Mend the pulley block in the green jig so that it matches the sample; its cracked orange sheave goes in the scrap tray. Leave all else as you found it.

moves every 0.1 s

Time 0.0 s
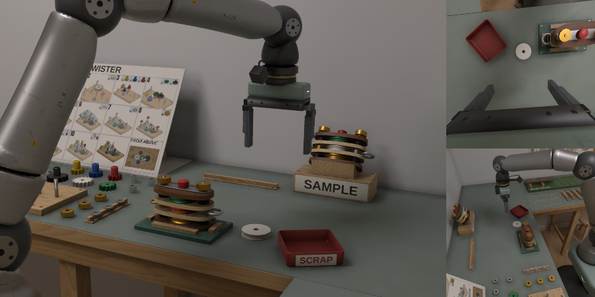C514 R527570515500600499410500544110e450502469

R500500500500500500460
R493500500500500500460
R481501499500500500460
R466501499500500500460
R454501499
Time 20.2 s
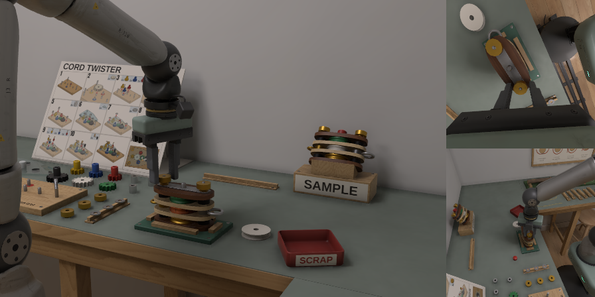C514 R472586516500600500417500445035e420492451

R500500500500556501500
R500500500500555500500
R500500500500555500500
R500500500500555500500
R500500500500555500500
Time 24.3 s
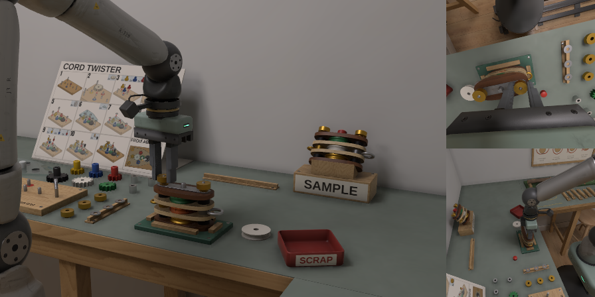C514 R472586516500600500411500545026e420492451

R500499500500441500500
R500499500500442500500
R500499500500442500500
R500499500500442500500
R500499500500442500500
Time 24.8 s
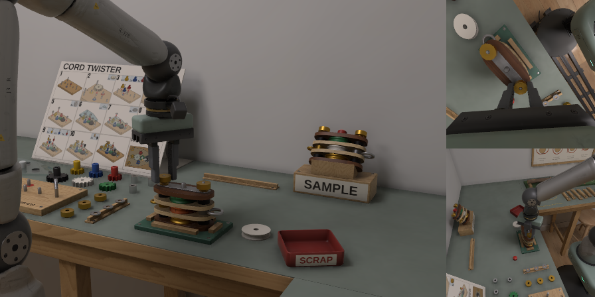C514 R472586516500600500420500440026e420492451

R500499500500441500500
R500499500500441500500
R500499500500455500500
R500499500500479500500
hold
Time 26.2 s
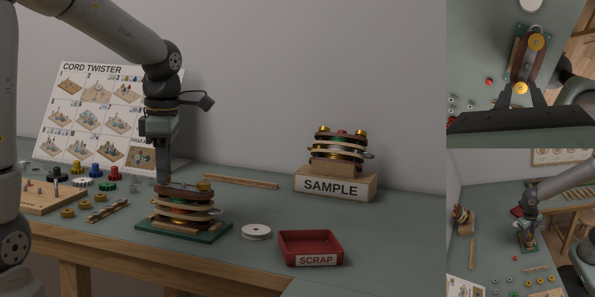C514 R472586516500600500494500400035e420492451

hold
R500501499500513500500
R500501500500535500500
R500500500500550500500
R500500500500555500500
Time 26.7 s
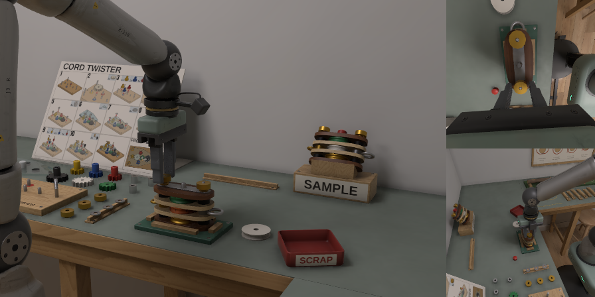C514 R472586516500600500450500413035e420492451

R500500500500556500500
R500500500500556500500
R500500500500556501500
R500500500500556501500
R500500500500556500500
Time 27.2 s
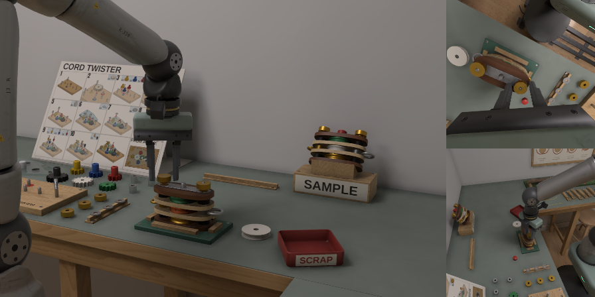C514 R472586516500600500400500502035e420492451

R500500500500556500500
R500500500500556500500
R500500500500556500500
R500500500500556500500
R500500500500556500500
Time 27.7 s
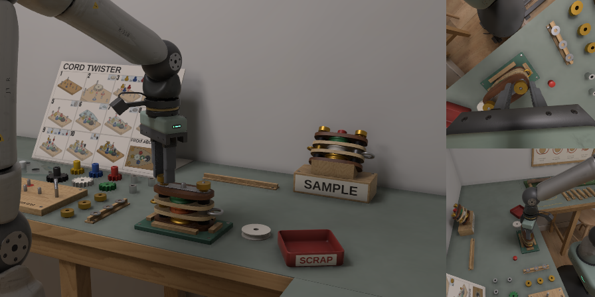C514 R472586516500600500454500589035e420492451

R500500500500556500500
R500500500500556500500
R500500500500556501500
R500500500500555501500
R500500500500556500500
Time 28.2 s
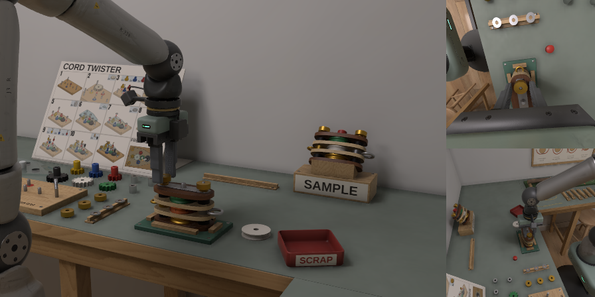C514 R472586516499600500556501583035e420492451

R500500500500556500500
R500500500500556500500
R500500500500556500500
R500500500500543500500
R500500500500520500500
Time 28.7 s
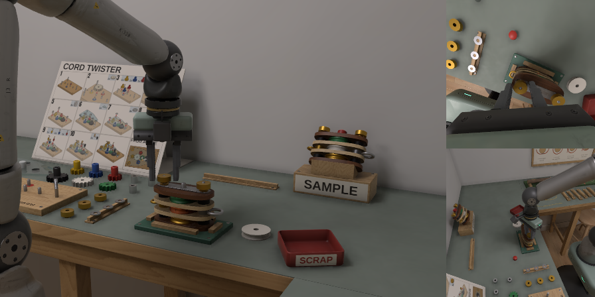C514 R472586516500600500600500498035e420492451

hold
hold
hold
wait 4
R500500500500500500465
hold
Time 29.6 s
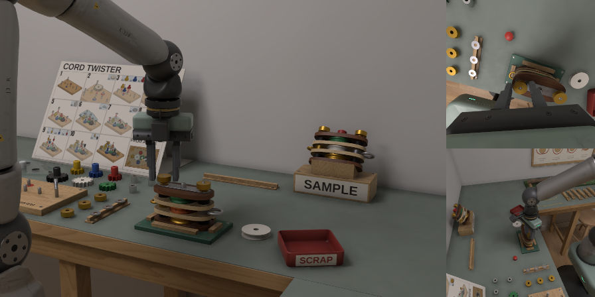C514 R472586516500600500600500494027e420492451

hold
hold
R500500500500487500500
R500500500500463499500
R500500500500447499500
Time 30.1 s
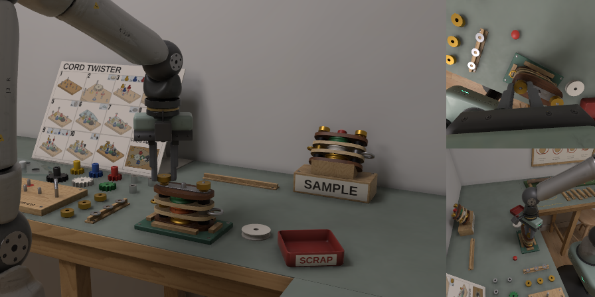C514 R472586516500600500598500520026e420492451

R500500500500442500500
R500500500500442500500
R500500500501442500500
R500500500501442500500
R500500500500442500500
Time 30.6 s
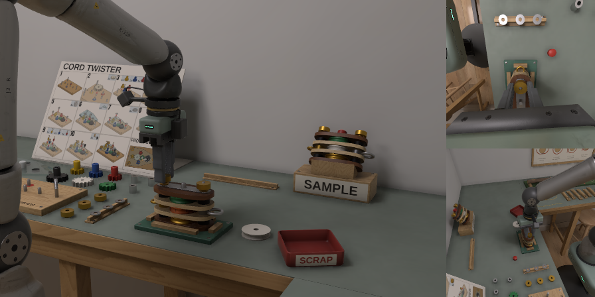C514 R472586516500600500526500597026e420492451

R500500500500441500500
R500500500501441500500
R500500500501442500500
R500500500500442500500
R500500500500442500500
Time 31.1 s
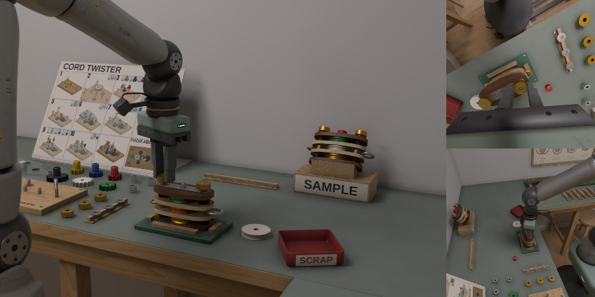C514 R472586516500600500424500565026e420492451

R500500500500442500500
R500500500500441500500
R500500500500441500500
R500500500500442500500
R500500500500442500500
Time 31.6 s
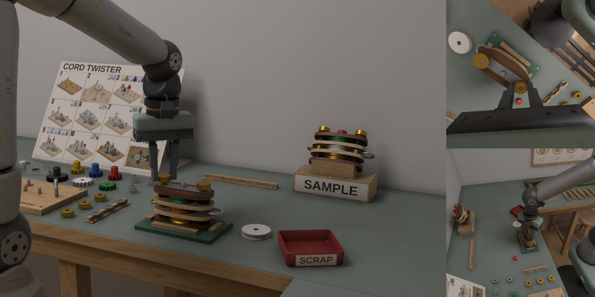C514 R472586516500600500408500461026e420492451

R500500500500441500500
R500500500500441500500
R500500500500442500500
R500500500500442500500
R500500500500441500500
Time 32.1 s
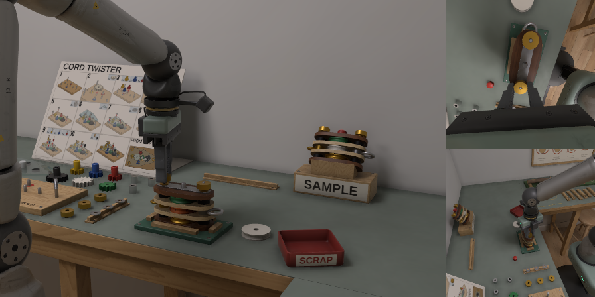C514 R472586516500600500495500400026e420492451

R500500500500441500500
R500500500500455500500
R500500500500479500500
hold
hold
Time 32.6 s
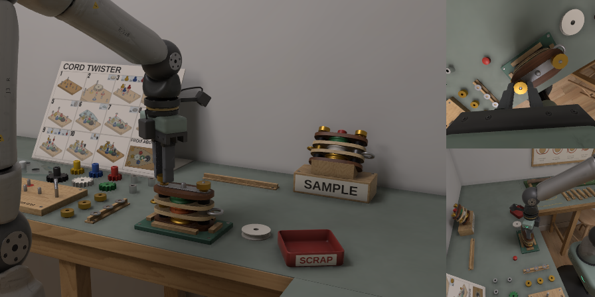C514 R472586516500600500555500417026e420492451

R500500500500500500510
R500500500500500500509
hold
hold
R500500500500504500500
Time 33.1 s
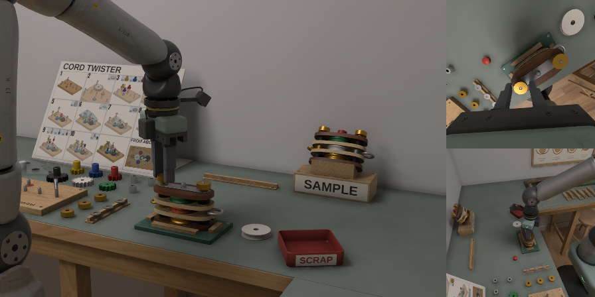C514 R472586516500600500555500417035e420492451

R500500500500523500500
R500500500500544500500
R500500500500554500500
R500500500500555500500
R500500500500555500500
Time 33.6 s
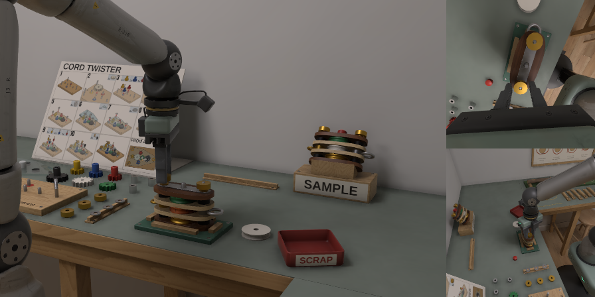C514 R472586516500600500481500402035e420492451

R500500500500555500500
R500500500500555500500
R500501500500555500500
R500501500500555500500
R500500500500555500500
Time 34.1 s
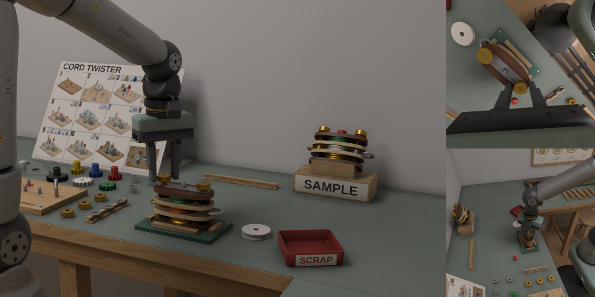C514 R472586516500600500405500468035e420492451

R500500500500555500500
R500500500500555500500
R500500500500555501500
R500500500500555501500
R500500500500555500500
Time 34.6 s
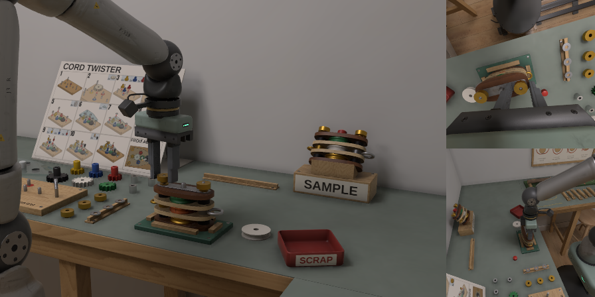C514 R472586516500600500426500567035e420492451

R500500500500555500500
R500500500500555500500
R500500500500556500500
R500500500500555500500
R500500500500555500500
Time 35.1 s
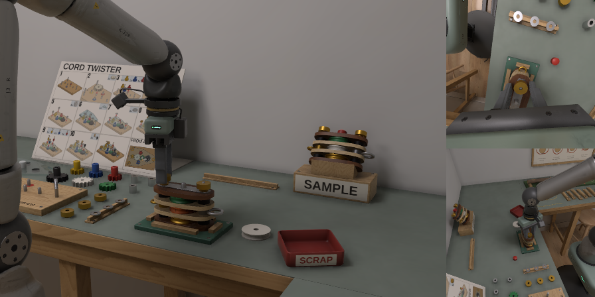C514 R472586516500600500522500598035e420492451

R500500500500555500500
R500500500500555500500
R500500500500555500500
R500500500500555500500
R500500500500555500500
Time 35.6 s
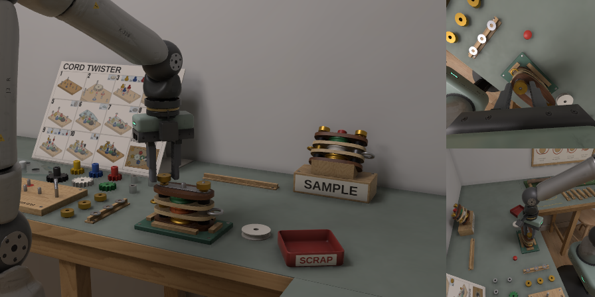C514 R472586516500600500596500529035e420492451

R500501500500551500500
R500501500500532500500
R500500500
hold
R500500500500500500500
hold
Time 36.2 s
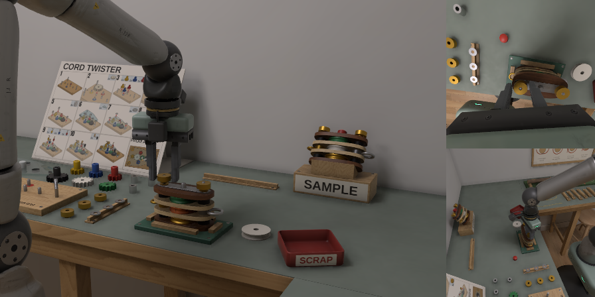C514 R472586516500600500598500480035e420492451

R500500500500500500465
hold
hold
hold
R500500500500496500500
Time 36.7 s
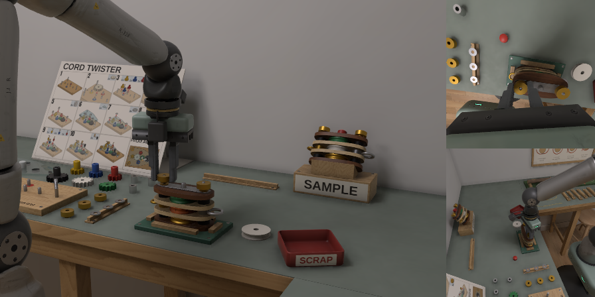C514 R472586516500600500598500481026e420492451

R500500500500475500500
R500500500500453500500
R500500500500443500500
R500499500500442500500
R500499500500442500500
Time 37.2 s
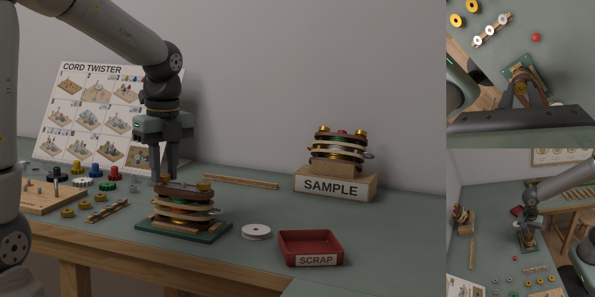C514 R472586516500600500575500566026e420492451

R500499500501442500500
R500499500500442500500
R500500500500442500500
R500499500501441500500
R500499500501441500500
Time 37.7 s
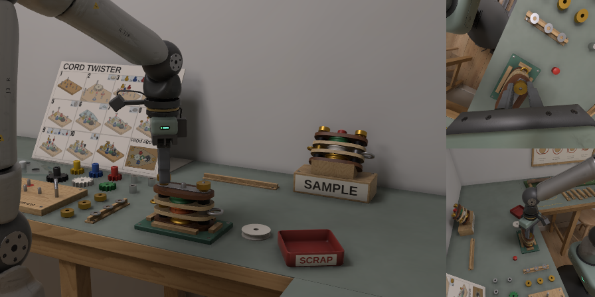C514 R472586516500600500473500596026e420492451

R500500501500442500500
R500500501500442500500
R500499500501442500500
R500499500501442500500
R500499500500442500500
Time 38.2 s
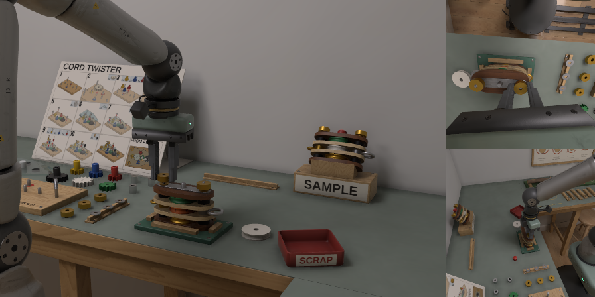C514 R472586516500600500404500529026e420492451

R500500500500441500500
R500499500500441500500
R500499500500442500500
R500499500500442500500
R500499500500442499500
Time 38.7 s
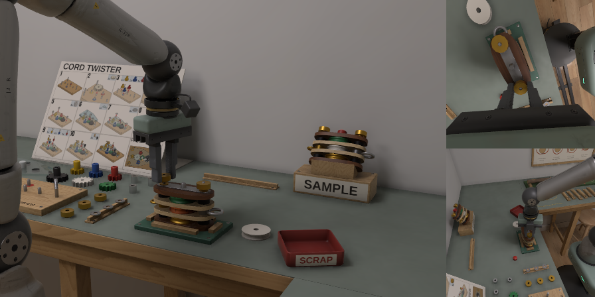C514 R472586516500600500441500420026e420492451

R500499500500442500500
R500499500500442500500
R500499500501442500500
R500499500501445500500
R500499500500466500500
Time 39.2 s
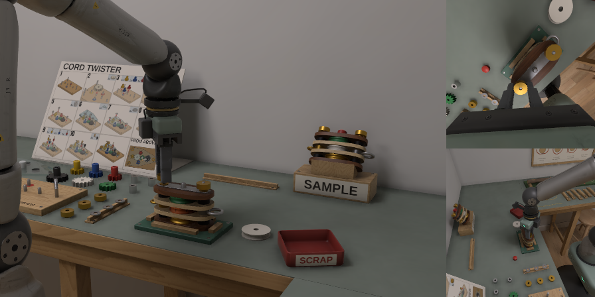C514 R472586516500600500539500408026e420492451

R500500500
R500500500500498500500
R500500500
hold
hold
R500497500
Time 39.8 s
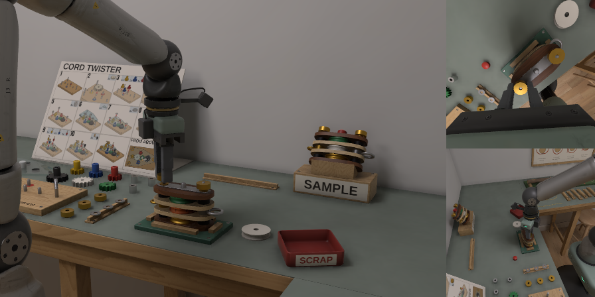C514 R472586516500600500543500410026e420492451

R500495500
R500496500
hold
hold
R500494500
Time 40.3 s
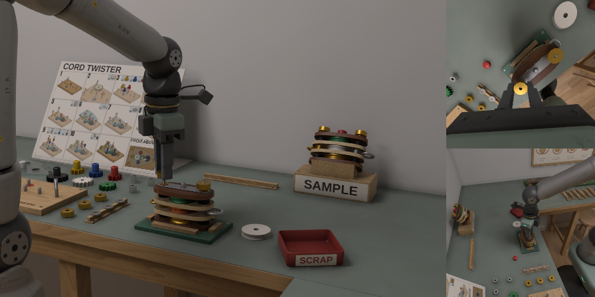C514 R472584516500600500543500410026e420492450

R499488500500502500500
R495488501500509500500
R490491504500517500500
R481495506500530500500
R473498508500541500500
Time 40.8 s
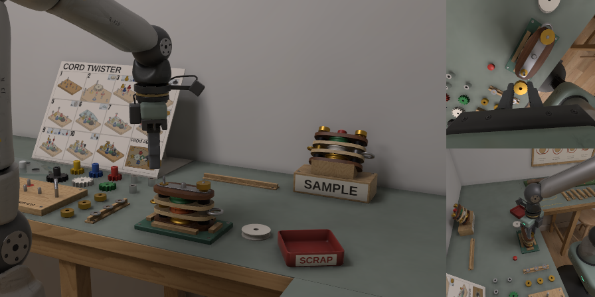C514 R467579518500600500517500401026e418491447

R470500509500547500500
R470500510500550501500
R472503509500551501500
R475507508500551501500
R479511506500551500500
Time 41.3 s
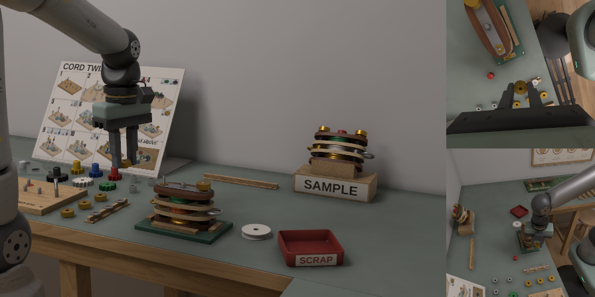C514 R450581523500600500424500435026e415491445

R484516505500551500500
R490522503500551501500
R495526502500551501500
R498529501500550500500
R499532500500550500500
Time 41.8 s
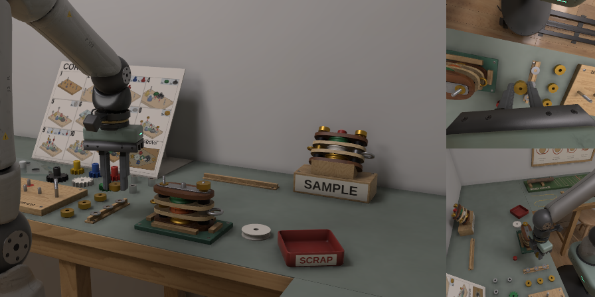C514 R446595524500600500403500526026e417492450

R500531500500548500500
R500528500500544500500
R500524500500532500500
R500518500500520500500
R500510500500509500500
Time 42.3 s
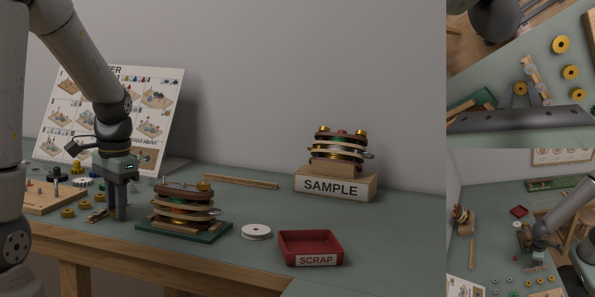C514 R446609524500600499436501577026e421493459

hold
hold
R500501500500500500510
hold
R500501500
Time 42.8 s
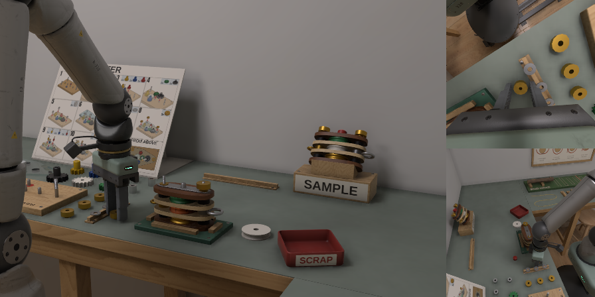C514 R446609524500600500437500578036e421493459

hold
R500499500500500500500
R500488500500503500500
R500475500500509500500
R500465500500524500500
R500461500500539500500
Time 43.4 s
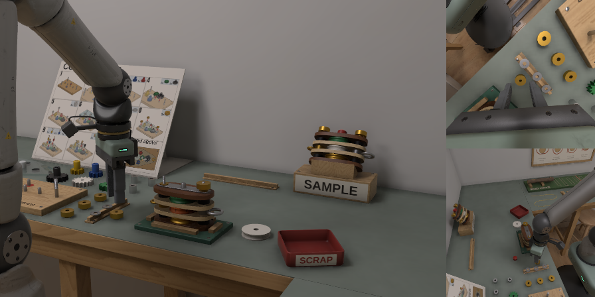C514 R446597524500600500460500592036e418492453

R501458500500547500500
R504458498499551500500
R511465496499552500500
R519474493500552500500
R530485489500552500500
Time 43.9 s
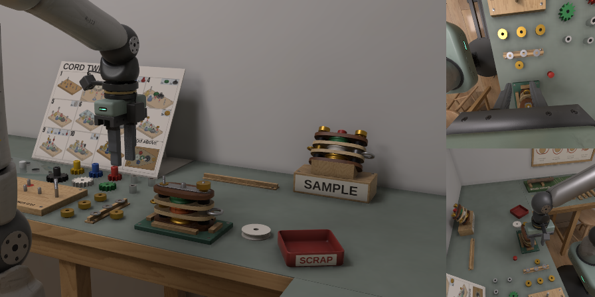C514 R452578522500600500553500585036e414491445

R537493486500552500500
R542499484500552500500
R543500484500552500500
R544500484500552500500
R543500483500551500500
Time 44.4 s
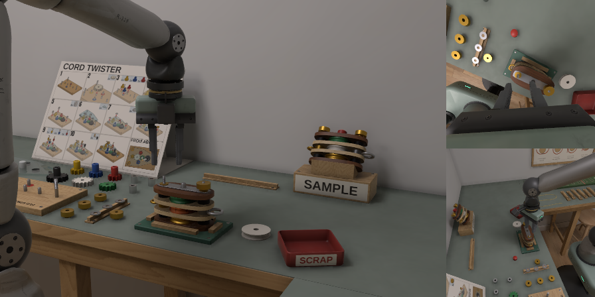C514 R476577513500600500600500501036e418491448

R541500484500549500500
R536501486500544500500
R527501490500532499500
R517500494500520499500
R509500497500511500500
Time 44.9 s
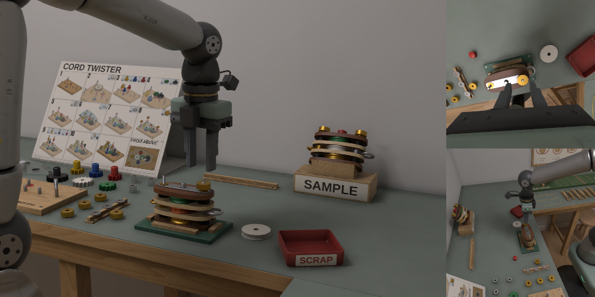C514 R491577507500600500581500442036e424492452

R504500498
R501499499500501500500
hold
hold
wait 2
R500513500
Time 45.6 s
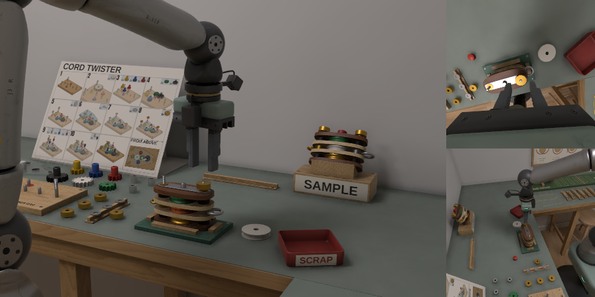C514 R492577507500600500580501440036e424492452

R500524500
R500523500
R500516500
R500509500
hold
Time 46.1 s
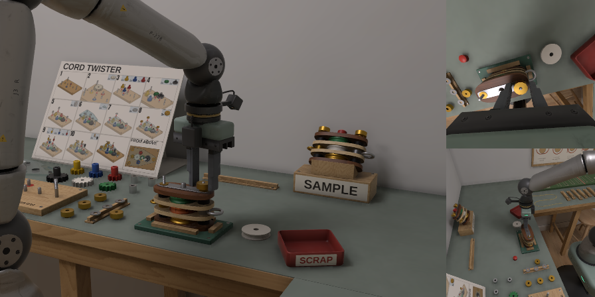C514 R492587507500600500580501440036e427493455

hold
R500500500500500500464
hold
hold
hold
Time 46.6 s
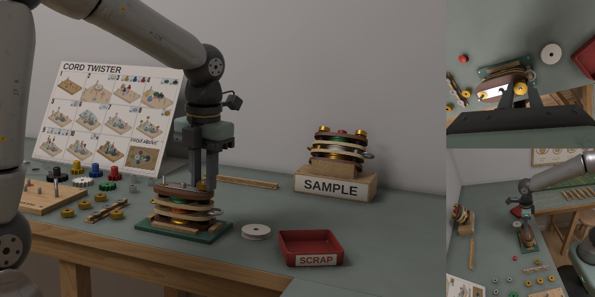C514 R492587507500600500580501440026e427493455

R500500500500496500500
R500500500500476499500
R500500500500453499500
R500500500500443499500
R500500500500442499500
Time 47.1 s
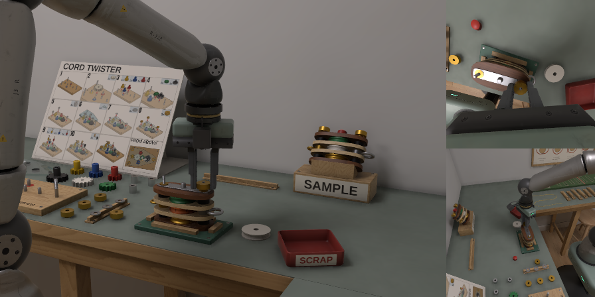C514 R492587507500600500600500506026e427493454

R500500500500442499500
R500500500500442499500
R500500500500442499500
R500500500500441499500
R500500500500441500500
